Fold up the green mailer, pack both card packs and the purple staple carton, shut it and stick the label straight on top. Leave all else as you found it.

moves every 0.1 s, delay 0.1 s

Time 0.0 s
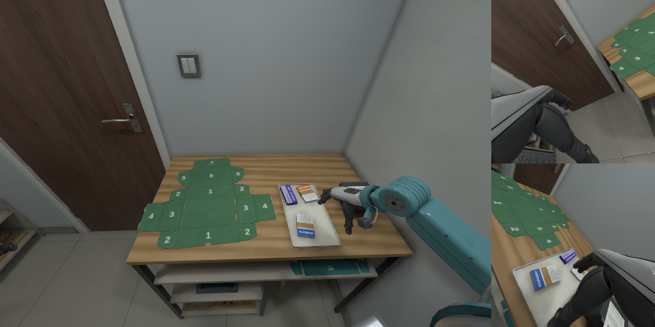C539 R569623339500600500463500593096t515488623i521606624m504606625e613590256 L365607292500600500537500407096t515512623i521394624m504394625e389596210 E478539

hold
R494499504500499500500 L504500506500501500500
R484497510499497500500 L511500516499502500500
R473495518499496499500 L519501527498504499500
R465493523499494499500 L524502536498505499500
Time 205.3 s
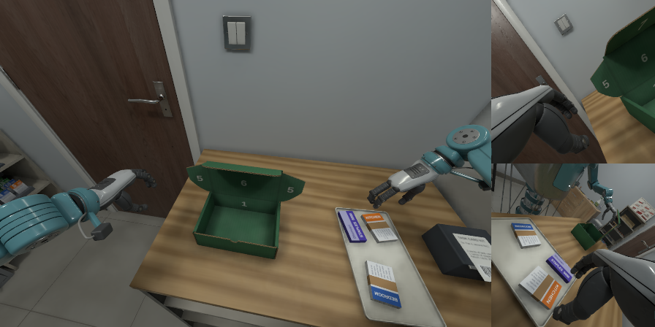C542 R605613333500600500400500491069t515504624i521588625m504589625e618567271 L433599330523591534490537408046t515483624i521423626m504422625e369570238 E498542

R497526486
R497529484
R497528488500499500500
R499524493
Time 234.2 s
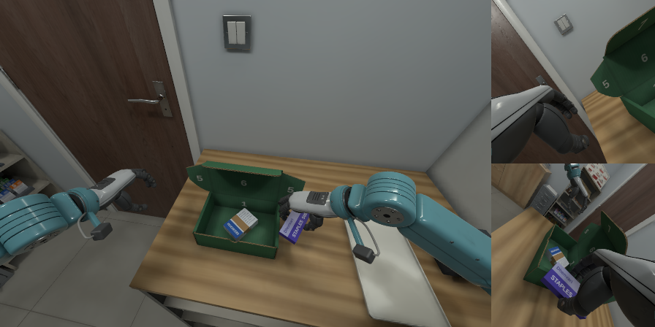C542 R529608316496599514417489554040t515518624i521574625m504574625e612585262 L433599330522591534490537408046t515483624i521423626m504422625e369570238 E498542

R448502509502509502500
R449502508502510501500
R451502508503510501500
R457501507503508501500
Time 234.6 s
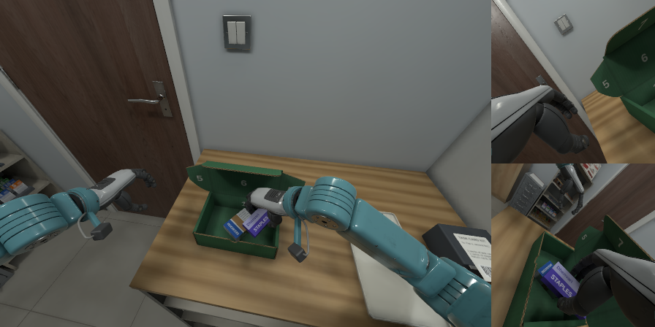C542 R510608320496599517424487563040t516519624i521574625m504574625e590596272 L433599330522591534490537408046t515483624i521423626m504422625e369570238 E498542

R467501506502506501500
R480500504501504501500
R491500502
R498500500
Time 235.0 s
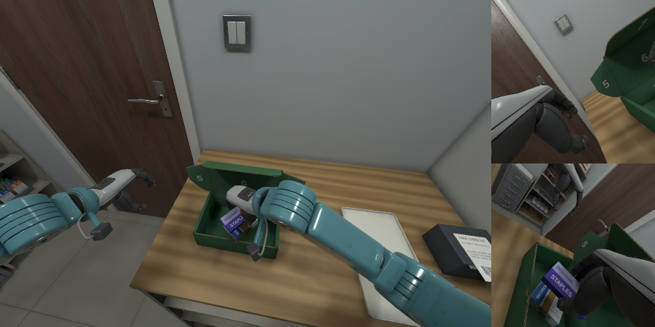C542 R495609322497598520431484570040t516519624i521574625m504574625e575599277 L433599330523591534490537408046t515483624i521423626m504422625e370570238 E498542

hold
hold
hold
R499509504495500498500
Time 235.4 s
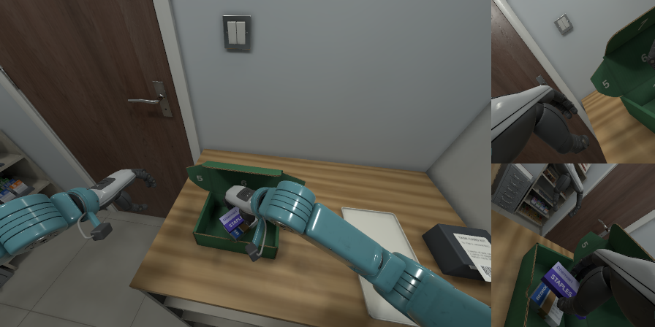C542 R495609322497598520431484570040t516519624i521574625m504574625e575600277 L433599330523591534490537408046t515483624i521423626m504422625e369570238 E498542

R499520508491500496500t500510498
R499526510490500496500
R500527510492500498500
R501523508494500500500
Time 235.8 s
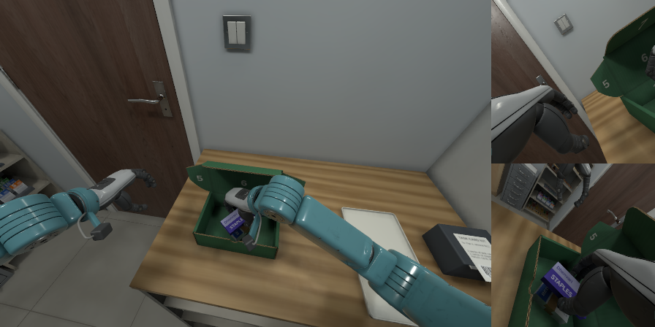C542 R495617325501600508430495571040t516518624i521574625m504574625e573599278 L433599330523591534490537408046t515483624i521423626m504422625e369570238 E498542

R501518505
R501513503498500501500
R501510502
hold
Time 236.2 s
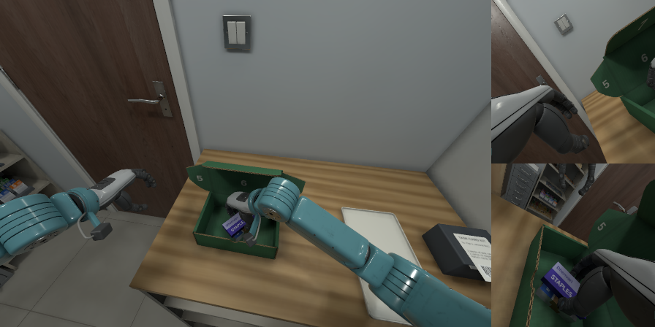C542 R495625327501600503430498572040t515518624i521574625m504574625e573600276 L433599330523591534490537408046t515483624i521423626m504422625e369570238 E498542

hold
hold
R500500500
Rt500508499i499495500m500497500 L500499501500499499500t500503501i500497500m500498500
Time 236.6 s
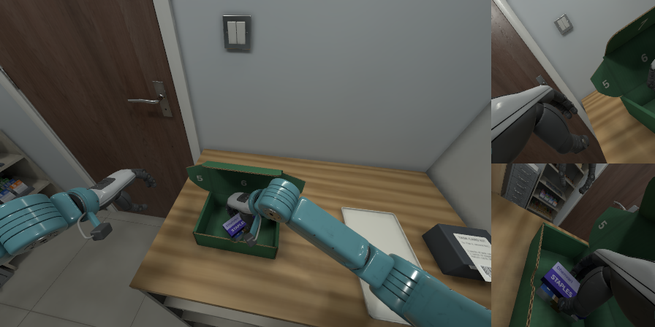C542 R495625327501600503430498572040t515518624i521574625m504574625e573600276 L433599330523591534490537408046t515483624i521423626m504422625e369570238 E498542

Rt500503500i500498500m500499500 L500496506498497494500t500506501i500494500m500495500
Rt500499500i500501500m500501500 L501493511496494489500t500505500i500495500
Rt500499500 L501491514495492486500
R499498500t500498500i500502500m500502500 L501490514495492485500
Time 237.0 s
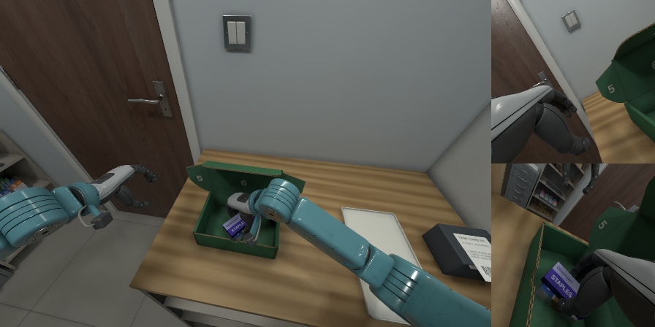C542 R495626327501600503430498572043t515517624i521575625m504575626e573600276 L434597333530590532499534406056t515488625i521418626m504418625e370571240 E498542

R499490500t500498500i500502500m500503500 L501491514496492485500
R500481498501500500500t500494500i500506500m500507500 L501491515496492485500
R500472492506500500500t500494500i500507500m500508500 L501491515495492485500
R502467486510500501500t500495500 L501491514495492486500
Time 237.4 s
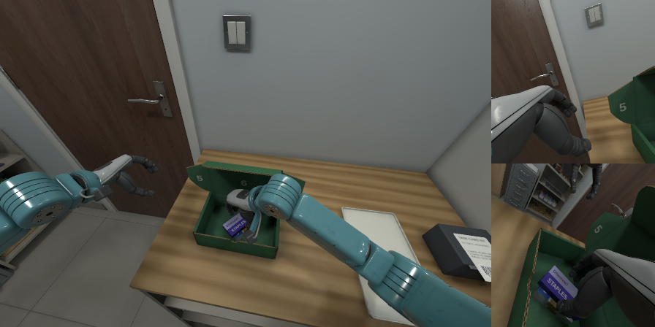C542 R495620327500600505430497572051t515513624i521580625m504580626e573600277 L435593339546584531517526405057t515489624i521417626m504417625e373576244 E498542

R513470484511502503500i500503500 L501492513496492486500
R527478486509504506500 L501491514496492485500
R540488489506506507500 L501491514495491485500
R547495492503507506500 L502491514495491486500
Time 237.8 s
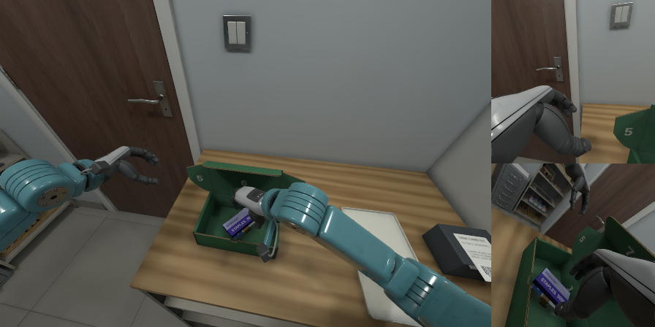C542 R502609321495598520434482573059t515510624i521584625m504584625e579600274 L436589345559574531532513406057t515489624i521417626m504417625e377579248 E498542

R549497497501508505500 L502493513496492487500
R549498502500508505500 L501493512496494488500
R549498505500508505500 L501496507498496492500
R550498506501508505500
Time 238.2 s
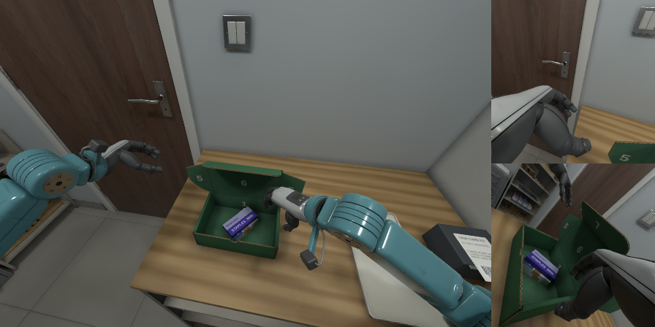C542 R523608320489597522444476579059t515510624i521584625m504584625e598598262 L437586350569565533543500410057t515489624i521417626m504417625e381583252 E498542

R552498506501508505500
R555498504501508505500
R554498500500507505500
R551498496500507505500
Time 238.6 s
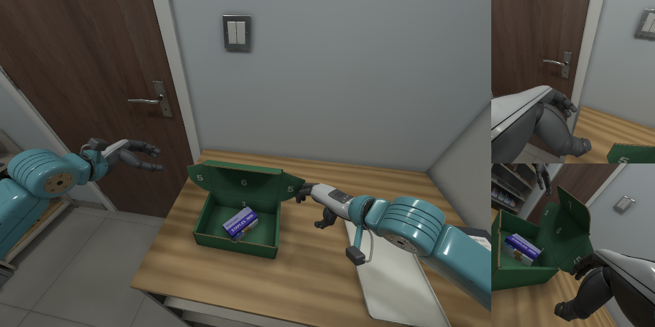C542 R545606322485596525456471585059t515510624i521584625m504584625e616588248 L437585351569564534544500410057t515489624i521417626m504417625e381584253 E498542

R544499492501507504500e531451466
R537499490501506503500e524453470
R533498488500505503500e512472467
R534499486500505504500e500495456
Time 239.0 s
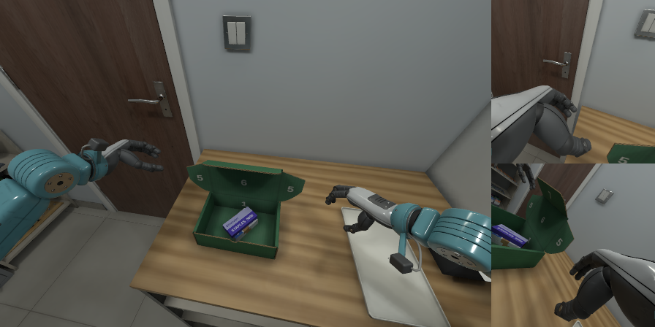C542 R562606319481594527465467588059t515510624i521584625m504584625e629568233 L437586351569564534544500410057t515489624i521417626m504417625e381584253 E498542

R536499483500506504500e494503450
R537499481501507504500
R535499480501507503500
R532499482500507503500e489496459
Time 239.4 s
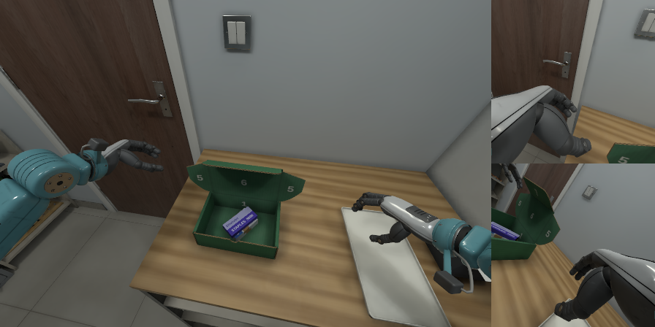C542 R576605312477593530475465590059t515510624i521584625m504584625e628567214 L437585351569564534544500410057t515489624i521417626m504417625e381584253 E498542

R528498484500506503500e486502467
R523499490500504503500e486509476 L500500500
R518500495500503502500e489510484
R510500498
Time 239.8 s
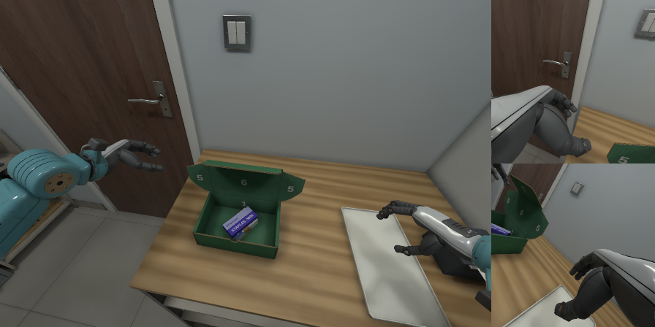C542 R587604306475591532483463591059t515510624i521584625m504584625e622567200 L437585351569564534544500410057t515489624i521417626m504417625e381584253 E498542

hold
hold
R500500501
B497504494
B490512479
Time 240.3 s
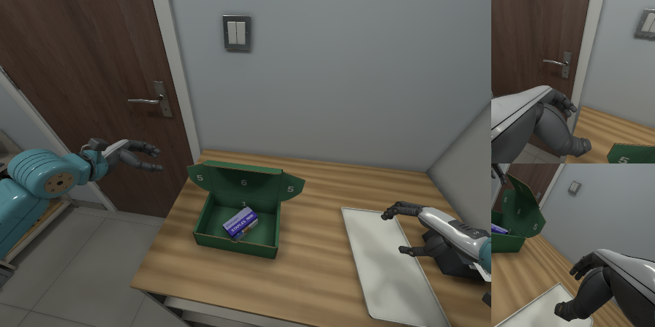C542 R589604306476592532484464592059t515510624i521584625m504584625e621568199 L437585351569564534544500410057t515489624i521417626m504417625e381584253 E498542

B481522461
L498499498500500500500 B475530448
B473533443
B475531447
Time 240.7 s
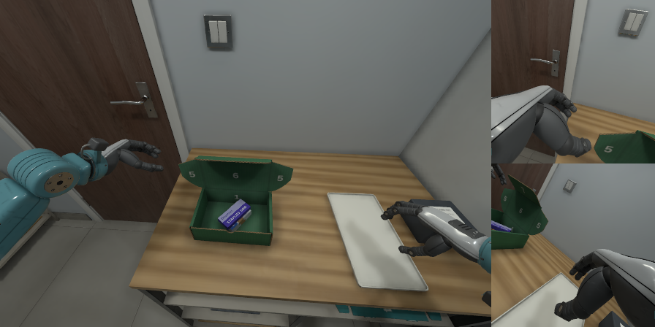C542 R589604306475591532484463592059t515510624i521584625m504584625e623568203 L437585351569564534544500410057t515489624i521417626m504417625e382584252 E498542

B481524459
B489514476
hold
hold
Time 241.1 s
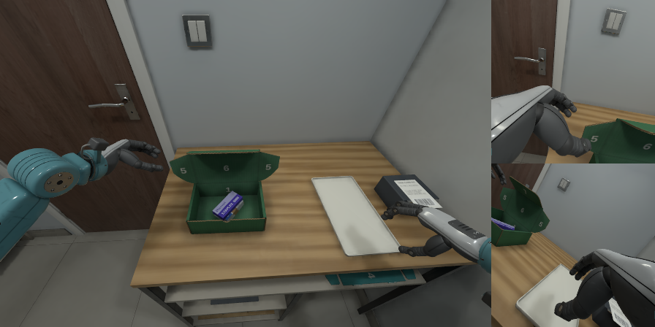C542 R589604306476591532484463592059t515510624i521584625m504584625e622568199 L437585351569564534544500410057t515489624i521417626m504417625e382583253 E498542

hold
hold
hold
hold
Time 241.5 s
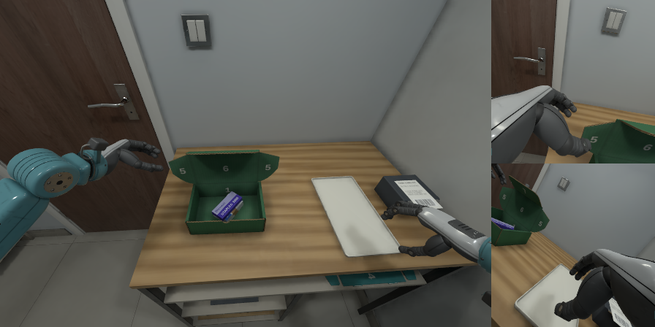C542 R589604306476592532484464592059t515510624i521584625m504584625e621568199 L437585351569564534544500410057t515489624i521417626m504417625e381583253 E498542

hold
R492497507499502503500t500501500i500499500m500499500 L499500502
R482494515497503506500 L498499504
R474492523496505509500
R470490528495506511500 L499500502
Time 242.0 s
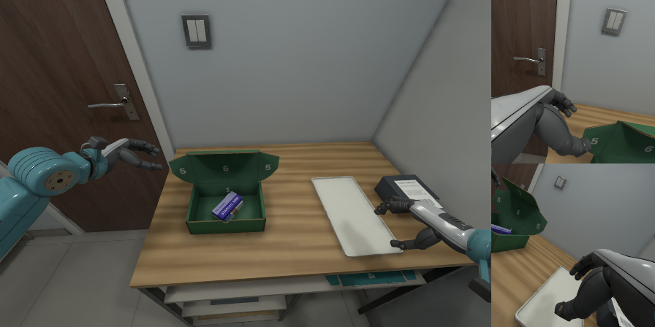C542 R584603310471591530488465593058t515510624i521583625m504583625e622571203 L436585352569564534544500410057t515489624i521417626m504417625e381583253 E498542

R467488529495507513500
R466488530495507513500
R466489530496507513500
R467489530495507513500
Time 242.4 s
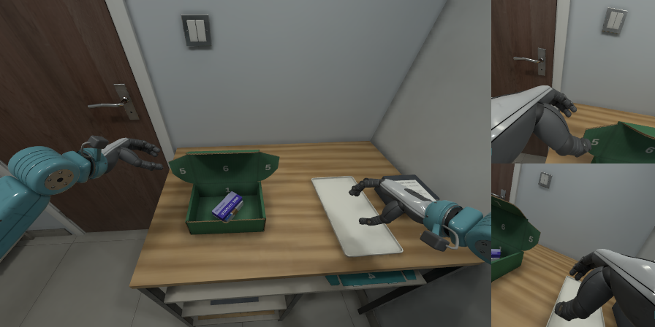C542 R570598322459587527504471596057t515511624i521583625m504583625e625577221 L436585352569564534544500410057t515489624i521417626m504417625e381583254 E498542

R467489529495507513500e483525547
R466488530495507513500
R465488530496507513500
R465488530496507512500
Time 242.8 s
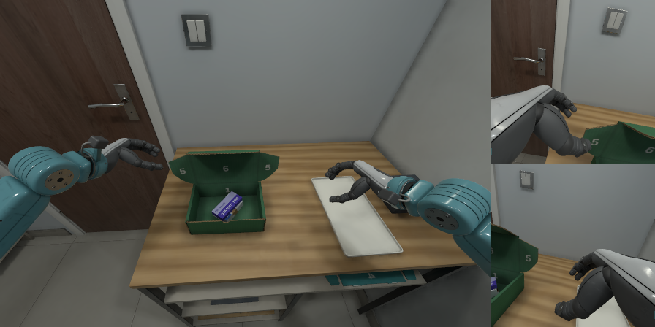C542 R555594335446580526518481596057t515511624i521583625m504583625e619586241 L436585352569564534544500410057t515489624i521417626m504417625e381583254 E498542

R466488529496507512500
R466489529495507512500
R467490528495507512500
R470490526496506512500
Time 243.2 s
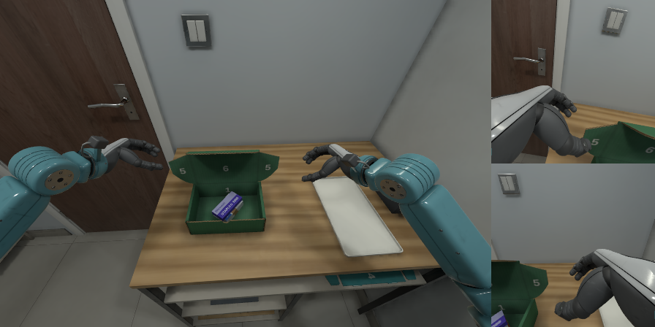C542 R541589347435571527530492595057t515511624i521583625m504583625e604595259 L436585352569564534544500410057t515489624i521417626m504417625e381583254 E498542

R476492521497505509500
R483494515498504506500
R491497507499502503500
hold
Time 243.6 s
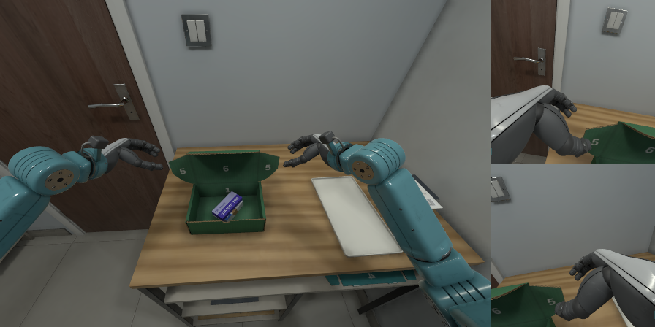C542 R531585355429565528537500593057t515511624i521583625m504583625e592597269 L436585352569564534544500410057t515489624i521417626m504417625e382583254 E498542

hold
hold
R494506504t500506500i500494500m500494500 L506506504t500494500i500505500m500506500
R487512507t500511500i500489500m500489500 L513512507i500511500m500511500
R483516509t500503500i500498500m500499500 L517516510t500494500
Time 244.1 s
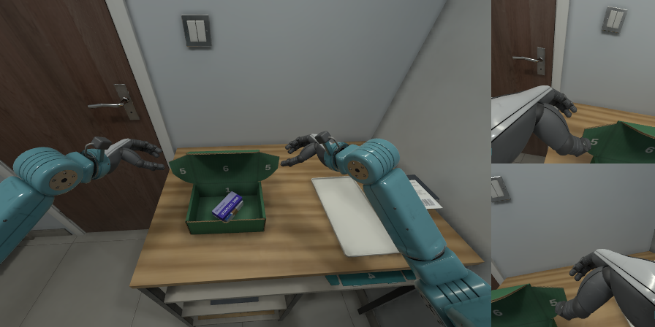C542 R529587356429564528537500593052t515513624i521580625m504580626e591598270 L438587353569564534544500410052t515487624i521420626m504420625e382584254 E498542

R483515508t500507499i500496499m500498499 L517515510t500496500i500506500m500505500
R485514507t500502500i500496500m500496500 L515514509t500496500i500503500m500502500
R487512506t500503500i500495500m500495500 L512512508i500501500m500501500
R492507504t500503500m500495500 L508507505t500496500
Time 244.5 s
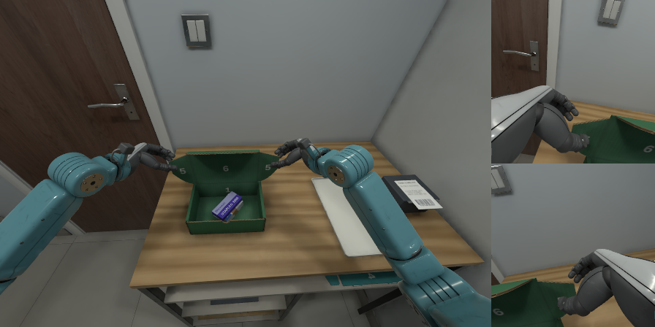C542 R523593360429564528537500593039t515520624i521573625m504574625e585600271 L444593357569564534544500410038t515481624i521429626m504428625e388589258 E498542

Rt500504500m500499500 L503502502i500502499m500502500
Rt500501500i500499500m500499500 Lt500491498i500506498m500504499
Rt500501500i500498500m500499500 Lt500499500i500501500m500501500
Rt500505499i500495499m500497499 Li500498500m500499500
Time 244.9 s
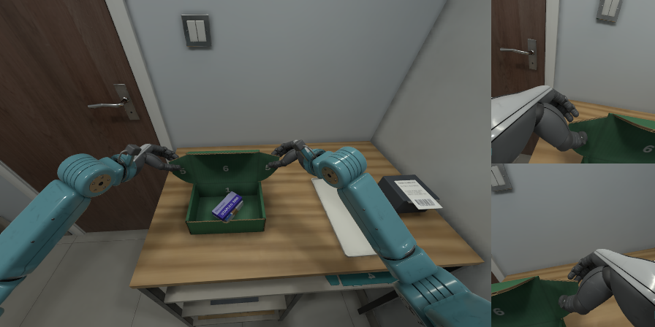C542 R521594360429564528537500593034t515523624i521571625m504572625e583600271 L446594358569564534544500410028t515475623i521432624m504431625e390590259 E498542

Rt500504500i500496500m500495500 Lt500499501i500502501m500504501
Ri500496500
Rt500502501i500497501m500496501 Lt500496500m500505500
Rt500503500i500496500m500495500 Lt500495500i500505500m500506500
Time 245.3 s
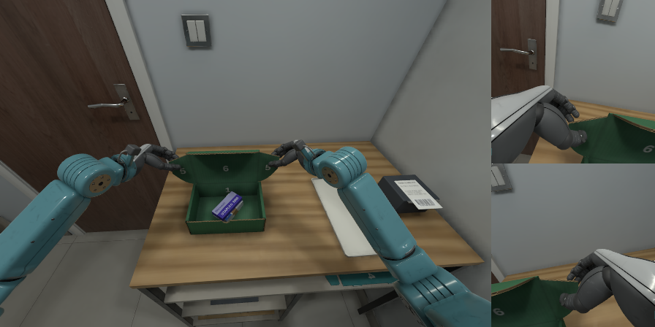C542 R521594360429564528537500593025t515526624i521567625m504567625e583600271 L446594358569564534544500410026t515474624i521434625m504434626e390590259 E498542

Rt500504500i500495500m500495500 Li500505500m500506500
Rt500504500i500495500m500494500 Lt500501500i500505500m500506500
Rt500504500i500495500m500495500 Li500505500m500506500
Rt499504500i500495500m500495500 Li500505500m500506500
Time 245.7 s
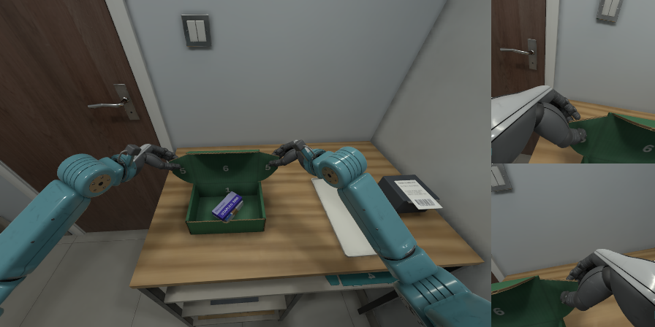C542 R521594360429564528537500593015t516530624i521561625m504561626e583600271 L446594357569564534544500410017t515472624i521439626m504441626e390590259 E498542

Rt499504500i500495500m500494500 Li500506500m500506500
Rt500504500i500495500m500494500 Li500506500m500506500
Rt500504500i500494500m500494500 Li500506500
Rt500501500i500494500m500499499 Lt500495500i500503499m500502499
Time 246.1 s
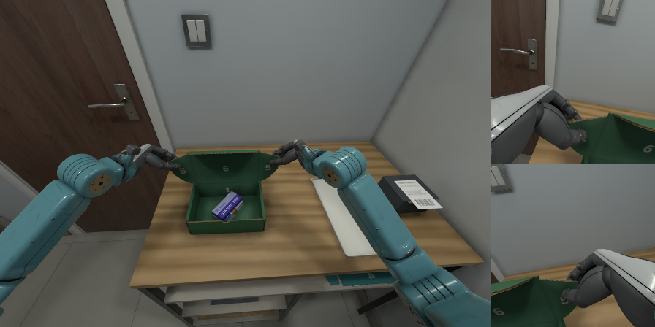C542 R521594360429564528537500593005t515534624i521555626m504555626e583600271 L446594358569564534544500410012t515474624i521446626m504448626e390590259 E498542

Rt501507498i499496498m500497498 Lt501488498i499506497m500503498
Rt502514495i499493496m500495497 Lt500494500i500502500m500500499
Rt502519492i499491494m500493496 Lt500496499i500501500m500501500
Rt502517493 Lt500492497i500505498m501504498
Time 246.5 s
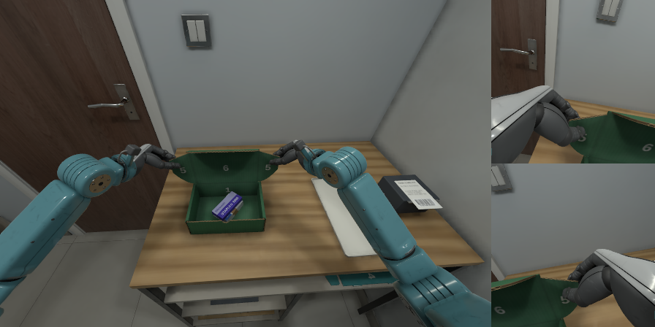C542 R521594360429564528537500593000t515537624i521550624m504554626e583600271 L446594357569564534544500410004t516468624i521450625m504449625e390590259 E498542

Rt502517494m501491496 Lt501484495i499511495m501507497
Rt502516494i499491496 Lt501483494i499508495m501507496
Lt502480493i499508496m500507497
hold
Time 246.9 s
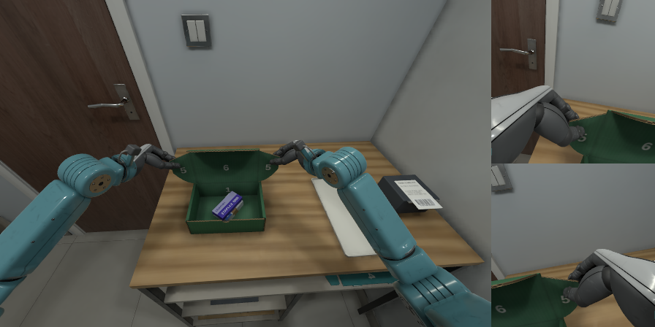C542 R521594360429564528537500593000t515538623i520550624m504553625e583601271 L446594357569564534544500410000t515467623i520454624m505452624e390590259 E498542

Lt502482494
Lm501508496
hold
hold
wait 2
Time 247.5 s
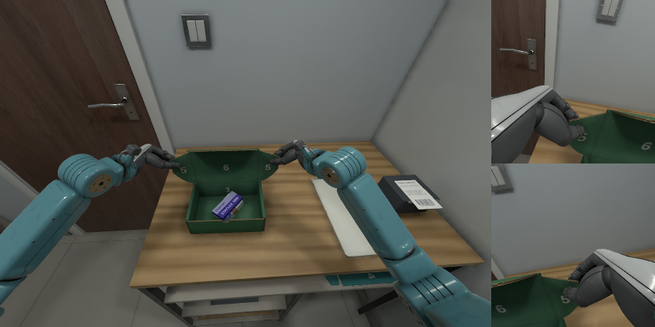C542 R521594360429564528537500593000t515538623i520550624m504553625e583600271 L446594357569564534544500410000t515466623i520453624m505451625e390590259 E498542

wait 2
R500500497500502500500 L500500498499498500500
R499500494500505500500 L501500494499495501500
R498500489499508499500 L503500489499492501500
R496500484499512499500 L505500485499488501500
R493499483499514499500 L507500484499486501500
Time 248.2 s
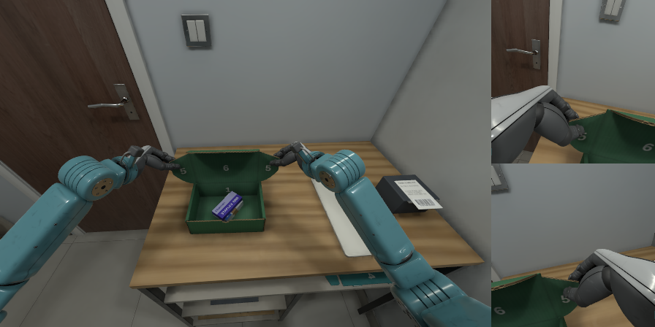C542 R521594358431565533543500590000t515538623i520550624m504553625e581602270 L446594355566565537549500413000t515466623i520453624m505451625e391592258 E498542

R490499483499514499500e479509496 L510499484499486501500m499509495
R487500485499514499500e476507499 L514499486499486501500
R483500486498514499500e474504502 L518500488499486501500
R480500488498514499500e476500507 L521501490499486501500i500511495m502505498
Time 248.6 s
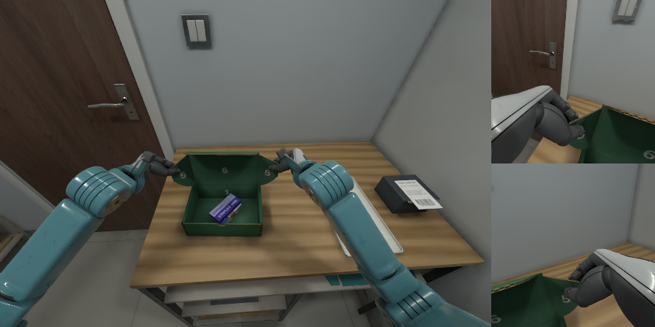C542 R519594352441567545560500580000t514539623i520551624m504554626e573606267 L448594349556567549566500425000t515465623i520452624m502453624e397597257 E498542

R477501489499514499500e475498509 L523501491499486501500
R476502489500513500500e473500505 L525502491499488500500
R477505489500510500500 L526504490500491499500t496483494i497513495m501502499
R481509487500506501500i500489496m500496498 L522507488501495498500
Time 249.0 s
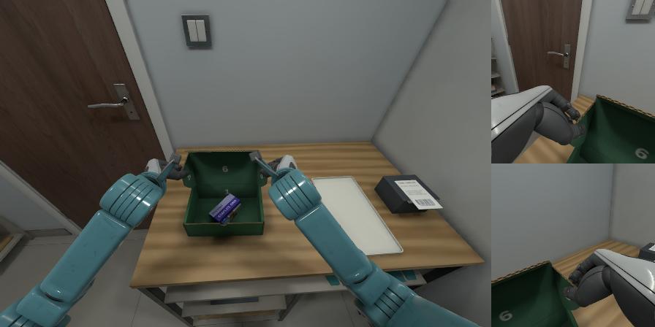C542 R513594348452568556576500565000t516538623i520554625m505550624e563606270 L455594346542568560581501441000t520465624i524450625m504455623e410603261 E498542

R486514483501502502500 L516512484502499498500
R491518481502498503500t500516494i500485494 L511517483503503497500e494508479
R493522482502495504500 L509521483503505497500e488506475
R494525485502494504500 L508523486502506497500
